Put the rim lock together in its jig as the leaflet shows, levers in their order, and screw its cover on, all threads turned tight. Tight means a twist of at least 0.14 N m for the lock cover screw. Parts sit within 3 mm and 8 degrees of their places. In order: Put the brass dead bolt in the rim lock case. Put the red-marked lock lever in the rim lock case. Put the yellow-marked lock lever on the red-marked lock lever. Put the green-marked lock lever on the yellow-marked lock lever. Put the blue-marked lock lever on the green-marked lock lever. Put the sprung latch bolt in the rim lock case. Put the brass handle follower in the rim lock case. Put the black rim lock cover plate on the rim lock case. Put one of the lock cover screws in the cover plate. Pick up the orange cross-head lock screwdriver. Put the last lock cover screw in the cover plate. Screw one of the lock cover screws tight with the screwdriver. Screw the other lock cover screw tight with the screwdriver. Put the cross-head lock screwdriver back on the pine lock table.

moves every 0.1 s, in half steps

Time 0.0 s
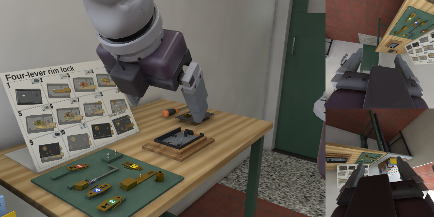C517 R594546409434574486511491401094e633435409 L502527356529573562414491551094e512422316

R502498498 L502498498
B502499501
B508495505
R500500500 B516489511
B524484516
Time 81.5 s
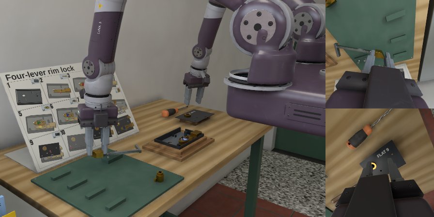C517 R533586568489597522589500545046e561469529 L458586444492600501406493466029e486465430

L541498581500566508500
L544498578498566508500
L546498576498564508500
L549500575498564508500
L549498575497564507500
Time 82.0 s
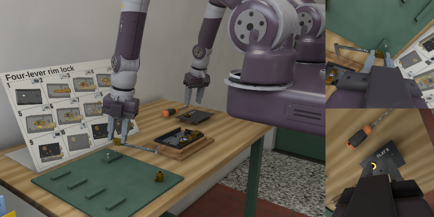C517 R533586568489597522589500545046e561469529 L469586466486599505404485525029e497465444

L552500571495564507500
L552500567495564507500
Re498502498 L555500565495564507500e536504546
L555498564495564507500
L556500560495564507500
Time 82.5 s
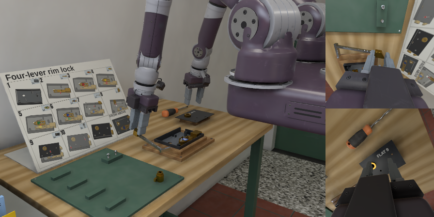C517 R533586568489597522589500545046e561469529 L483586485483598509436482575029e508466456

L558500560493564507500
L558498558493564507500
L561498554493564507500
L561498552493562505500
L563498553491562504500
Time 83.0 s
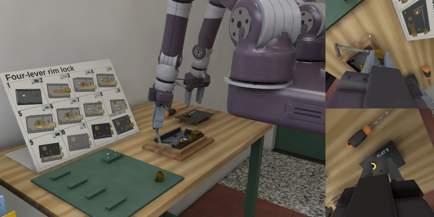C517 R533586568489597522589500545046e561469529 L499586501482598511491487599029e520468465

L564498549491564506500
L564500547491562506500
L563504543491558504500
L558506538493554505500
L547512529495546503500
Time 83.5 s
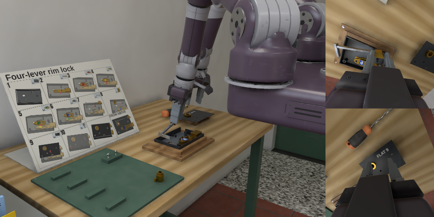C517 R533586568489597522589500545046e561469529 L515587514483598512545497589029e532471471

L539516522495534503500
L526516513498524502500
L515514505498514500500
L508508502500506500500
L502502498
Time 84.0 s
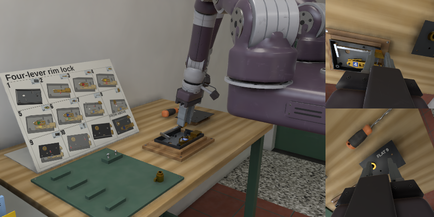C517 R533586568489597522589500545046e561469529 L522591518485598513562499579029e536476473

hold
hold
hold
L500498498
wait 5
L499498494
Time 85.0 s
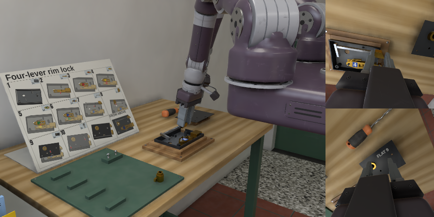C517 R533586568489597522589500545046e561469529 L522592518485598513562499579029e536476473

hold
hold
hold
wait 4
L503500496502500502500
L503504496
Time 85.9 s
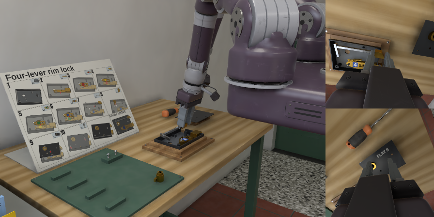C517 R533586568489597522589500545046e561469529 L522592517484598514562499579029e536476473

L501506496
L501506496498500500500
L503504494496500497500
L501502494493500493500
L499502496487500485500
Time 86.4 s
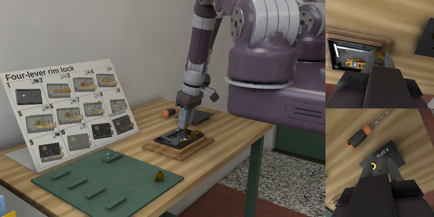C517 R533586568489597522589500545046e561469529 L522594517486598511562500579029e535478474

L498502500486498479500
L498504500487498481500
L498506500490498486500
L500504498
L500502498
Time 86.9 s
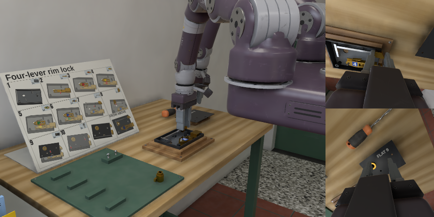C517 R533586568489597522589500545046e561469529 L522595517500600501560499580029e530483475

hold
L501502496500504500500
L501502496
L500504498500500500500
L500504498
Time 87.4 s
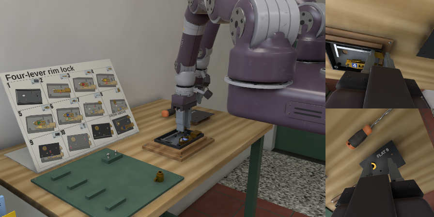C517 R533586568489597522589500545046e561469529 L522597517500600500561500579029e530484475

L500504498
hold
L501498496
hold
hold
L500500498500500500510
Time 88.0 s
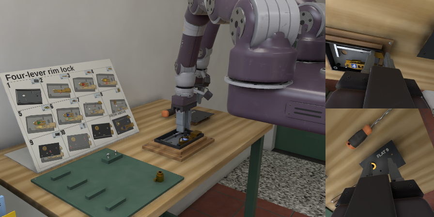C517 R533586568489597522589500545046e561469529 L522597517500600501561499579031e530485475

L500500498500500500507
hold
hold
L501494496
L501480496
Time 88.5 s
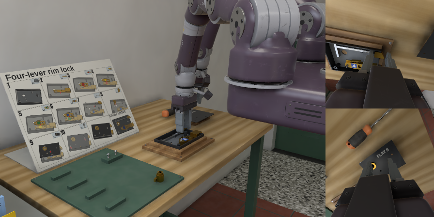C517 R533586568489597522589500545046e561469529 L522597517500600500561500579036e530485475

L499466496
L498454491504504501500
L495448485506508501496
L489454473509516504500
L483468462515524507500
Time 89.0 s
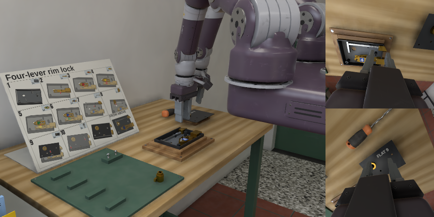C517 R533586568489597522589500545046e561469529 L520586513498600507568496573032e530473471

L478484445520532510500
L474494432522538512500
L474498426519540516500
L472498423517540519500
L471498415512544521500
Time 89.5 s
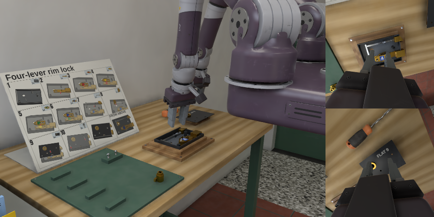C517 R533586568489597522589500545046e561469529 L513585495491596526590497544032e525463464

L471498409508544524500
L474500403499544524500
L475500399492544523500
R497498493 L475500397484546517500
R494500489 L475500395479546514500
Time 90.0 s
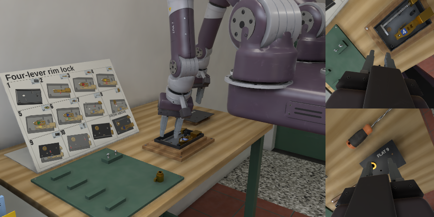C517 R533586568489597522589500545046e560469528 L506585469485595527599515502032e514461456

R487502481 L478502392474546509500
R482504476 L478502390469546504500
R483506474 L480506392468544498500
R483506474 L483510399471540492500
R486506477 L488516414476534489500
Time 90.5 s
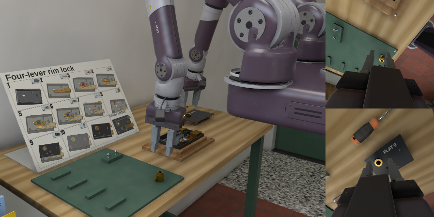C517 R528588562489597522589500545046e557471525 L500587442493599508591510459032e500460443

R489504482 L491522431480528488500
R494500489 L493522450488520490500
L496518469493512493500
L499514484
L499508496498502500500
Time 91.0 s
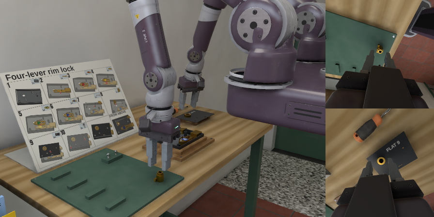C517 R527588560489597522589500545046e556471524 L499592432500600500585500447032e491465437

hold
hold
hold
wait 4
L502500498
L502500500
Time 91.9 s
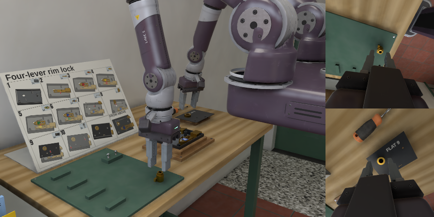C517 R527588560489597522589500545046e556471524 L499592432500600500585500447032e491466437

hold
hold
L502498498
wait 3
R504504503 L504510499500498500500
R503510507500500502500 L506518499500498502500
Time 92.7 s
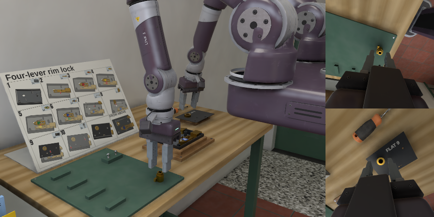C517 R527589561489597522589500545046e556472524 L499593433500600500585500447032e491467438

R501516504 L504514499
R502520500
R502524498 L502508498
R502524498 L502516498
R500520498 L502516498
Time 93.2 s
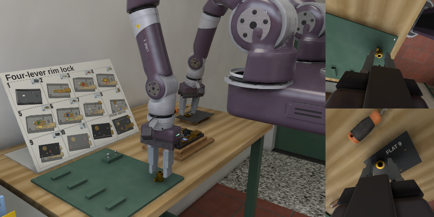C517 R527595561488597521589501545046e556477526 L500597433499600500585500448032e490471439

R500512498 L500510498
R500506498 L500506498
hold
R502500498 L502500498
hold
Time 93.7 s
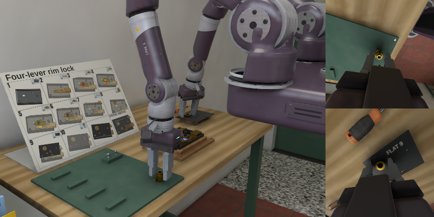C517 R527597561488597522589501545046e555479526 L500598432499600500585500448032e489473439

hold
R502498498500500500460 L500498500500500500468
R502498498500500500460
R500498498500500500461
hold
hold
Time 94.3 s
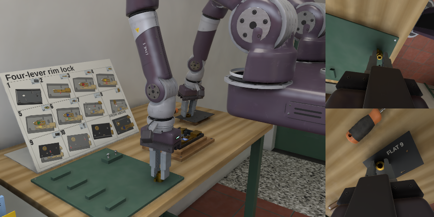C517 R527597562488597521589501545026e555479526 L500598433499600499585500448019e490473440

R503498496
hold
hold
hold
L502484498
L502468500
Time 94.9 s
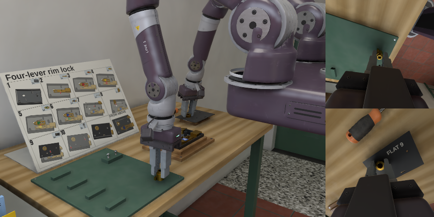C517 R527597561488597522589501545026e555479526 L500596433499600500585500448019e490472439

L501454504502496502500
L502448513503490505500
L503454527507482507500
L502468541511476508500
L503484558517466509500
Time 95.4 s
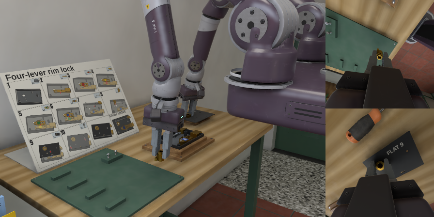C517 R527597561488597522589501545026e555479526 L500586440493600505592509461019e498460440

L505494568522458510500
L507498579527452507500
L508500583528448503500
L510500583525446497500
L510500583522446490500
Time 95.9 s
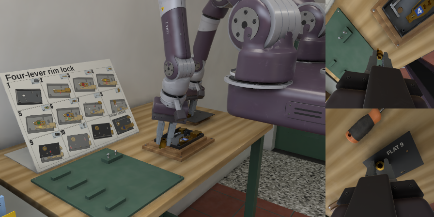C517 R527597561489597521589501545026e555479526 L502586461484596521598514510019e508461451

L511500582515446485500
L514500578508446481500
L514500576498446477500
L513500572492448478500
L514504564490454480500
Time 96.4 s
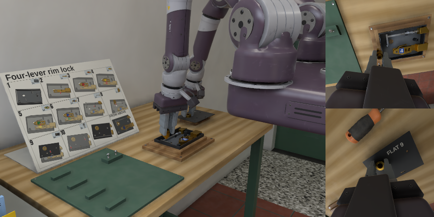C517 R527597561489597521589501545026e555479526 L506586482492599515583498556019e517461458

L514506554487460483500
L512510543486464487500
L511514539485468491500
L509518528489474492500
L507516518493484495500
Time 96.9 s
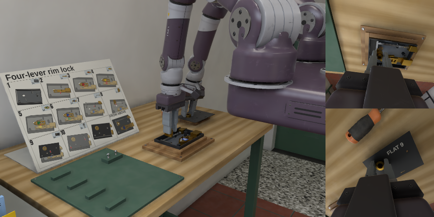C517 R527597561489597521589501545026e555479526 L509590493500600501564499577019e519469465

L504510509496490497500
L502506500
L500502498
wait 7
L501498496
hold
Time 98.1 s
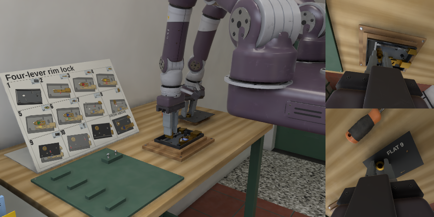C517 R527597561489597521589501545026e555479526 L509592494501600500561500579019e519471466

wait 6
L498500498
L498504498
L499506496
L501508496
L500510498
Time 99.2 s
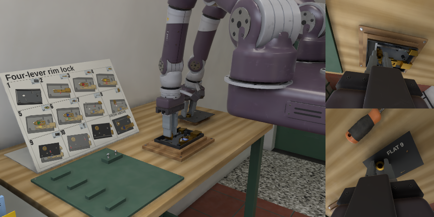C517 R527597561489597521589501545026e555479526 L509593493501600500561500579019e519472466

L500510498
L500510498
L500510498502500500500
L501510496
L501508496
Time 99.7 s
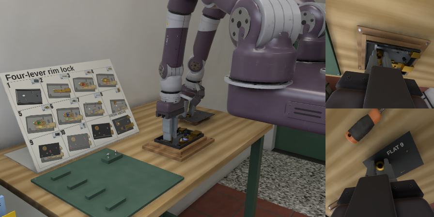C517 R527597561489597521589501545026e555479526 L509596493501600501561499579019e518475467

L500504498
hold
hold
L500500498500500500510
L500500498500500500508
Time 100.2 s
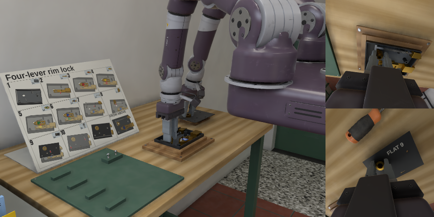C517 R527597561489597521589501545026e555479526 L509597493501600500561499579029e518476467

hold
hold
L500492498
L500478498
R500492498 L496462497
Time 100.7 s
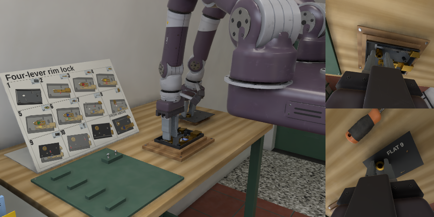C517 R527597561489597521589501545026e555479526 L509594494501600501561499579027e519474467

R500478498 L491450494502500500500
R499460494 L481450490506500501493
R494446489 L468458486509500504500
R488446477 L454474477513500509500
R480454466500500500500 L439488470514500511500
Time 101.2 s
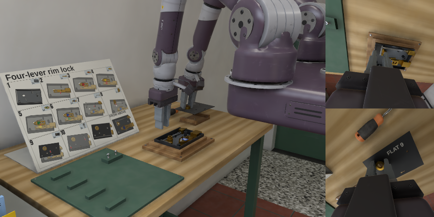C517 R526586559488597521589501545026e556470523 L500584490496600509562495579020e516464461

R471470450 L430498464512500510500
R466486434 L422502459508500510500
R462494421 L419502454502500509500
R460496409 L421502446495498503500
R462496401 L425504445490500498500
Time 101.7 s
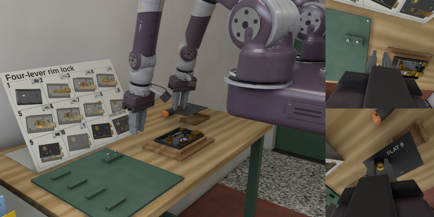C517 R515584539488597521589501545026e551467510 L479585479491599511562497579020e503464452

R467498396502500498500 L431510446487500493500
R472498393 L442516450485500491500
R476498392502500498500 L455520457488500490500
R482500393 L470522468489500492500
R487504398 L481520480493500495500
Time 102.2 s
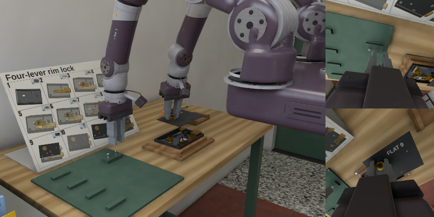C517 R508584514489597523590500544026e547467490 L467590469499600502562499579020e492471446

R493510409 L490514488
R498516424 L497508495
R501518443498498500500
R501516464 L504500501
R504512480
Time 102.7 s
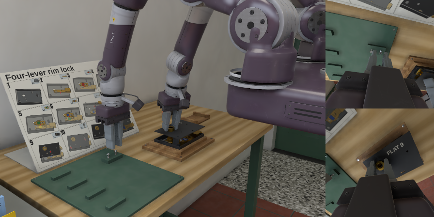C517 R507588495489597522589500545026e545471479 L465592467500600500562500579020e490474446

R504506491
hold
R502498500
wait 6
L502498500
L504498503
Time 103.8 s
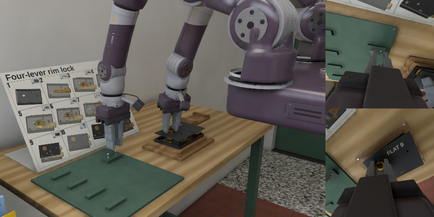C517 R507589495489597522589500545026e545472478 L465592467500600500562500579020e490474446

hold
hold
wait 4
R502500498500498500500
R501504494500496500500
R501506494500494502500
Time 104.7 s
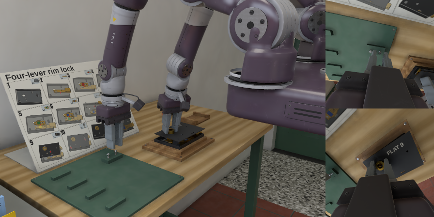C517 R506590494488597522589500546026e545472478 L465592468500600500562500579020e491474446

R501506496500494502500
R502508498
R502508498
R502508498
R504508499
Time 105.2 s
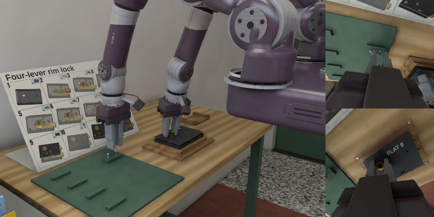C517 R506593494487597521587501549026e545475478 L465592468500600500562500579020e491474446

R504506501
R502502500
hold
hold
L504508499
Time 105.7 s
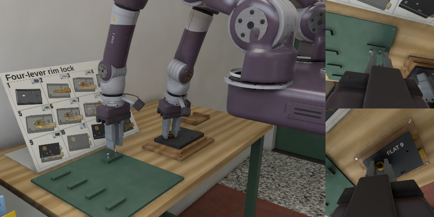C517 R506594494487597521587501549026e545476478 L465592468500600500562500579020e490474446

L506518499
L506520499
L504514499
L502508500
L500504500
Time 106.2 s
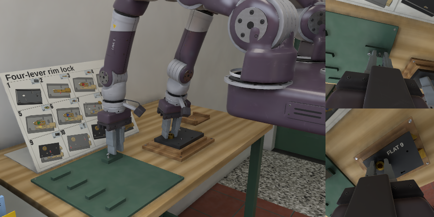C517 R506594494487597521587501549026e545476478 L466597468500600500562500579020e490477447

hold
hold
R502500500500500500512 L502498500500500500480
hold
hold
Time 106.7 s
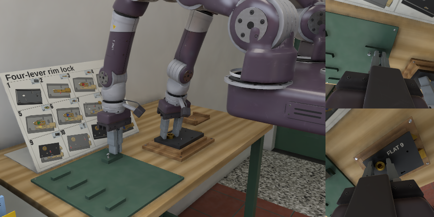C517 R506594494487597521587501549038e545476478 L466597468500600500562500579008e490478447

hold
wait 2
R502484498
R502468500 L502496498
R501454506500496500500 L502482498
R501450516502492498512 L504468501
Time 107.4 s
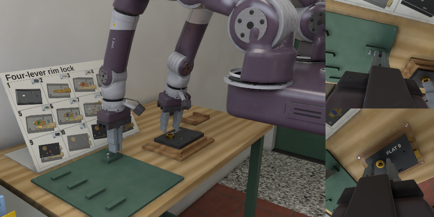C517 R506587495487597521586501551042e546471479 L466595467500600500562500579008e490476446

R498456534504482499500 L507454507
R496468550507474497500 L513448515
R495484570509464496500 L523454529
R494496584511456496500 L535466541
R496504597513448494500 L548480556
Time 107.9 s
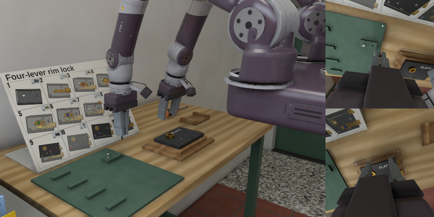C517 R504582512483596524566493574050e547466487 L472584475500600500562500579008e496468448

R496504603516444493500 L561492567
R498502606516442493500 L572498571
R500502604516442491500 L582498573
R503502600516444491500 L586498570
R504502596514444489500 L590498564
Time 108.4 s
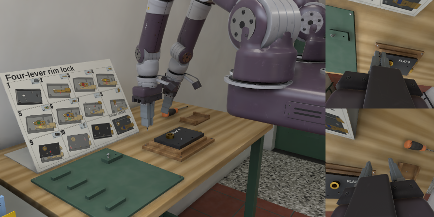C517 R505583540478594526519478596050e547469505 L492584494500600500562501579008e509468459

R505502591512446488500 L587498557
R506504585512448488500 L584500551
R508502575510454488500 L574502539
R510500565508460489500 L562504528
R509500557508464491500 L555504521
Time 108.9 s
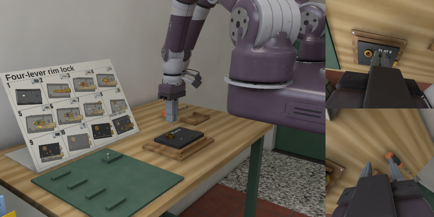C517 R507584560477594525476469592050e548471520 L512584505500600500562500579008e523469467

R511500561508458489500 L553508518
R514502574507450485500 L552514518
R517506579507446483500 L544516515
R520510575507448483500 L531516510
R520514563507454485500 L518512503
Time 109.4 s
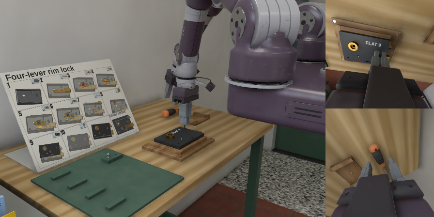C517 R512586580480596522435471570050e553479530 L523588509500600500562500579008e531473471

R517520548506464489500 L506506499
R514522531506474491500 L501502496
R510520520503482494500
R506514509503490496500
R504508503
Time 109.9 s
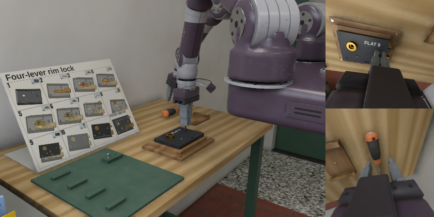C517 R515592587483596521421474556050e556488535 L523589509500600500562500579008e531474471

R500502498
hold
hold
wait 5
R501496496 L499498494
hold
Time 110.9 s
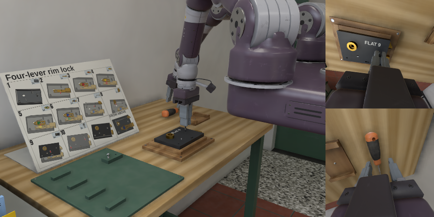C517 R514592587483596521421473556050e556489535 L523589509500600500562500579008e531474471

R499496496
hold
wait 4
L501500496
L505502495
L505504495
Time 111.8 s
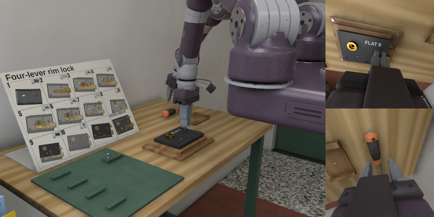C517 R514592587483596521421473556050e556489535 L523589509500600500562500579008e531474471

L503504496
L501504496
L501504496
L500498498
hold
L500498498
